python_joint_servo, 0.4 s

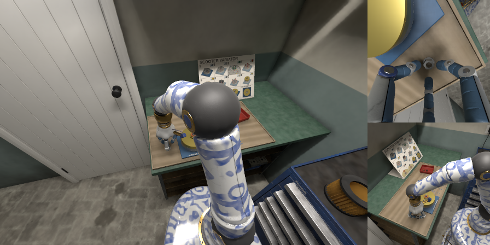R joints -31 19 -9 112 4 49 -96, 439 163 50, -1 0 -100, -44 90 0, 34, tips 0 -25 147, 21 13 147, -21 12 146. Torso joints 480. Base. Head -8 47. Camera 19 140 644, 68 -10 -73, -14 -99 0
arm.servo_j([-0.534, 0.340, -0.151, 1.950, 0.066, 0.864, -1.676])
arm.gripper.move(0.034)
arm.move_thumb(0.000, -0.025, 0.147)
arm.move_index(0.021, 0.013, 0.147)
arm.move_middle(-0.021, 0.012, 0.146)
torso.move(0.480)
base.move(0.000, 0.000, 0.000)
head.move(-0.143, 0.814)

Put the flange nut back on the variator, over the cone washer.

arm.servo_j([-0.525, 0.379, -0.142, 1.979, 0.074, 0.792, -1.681])
arm.move_index(0.022, 0.013, 0.147)
arm.move_middle(-0.021, 0.013, 0.146)
head.move(-0.144, 0.814)
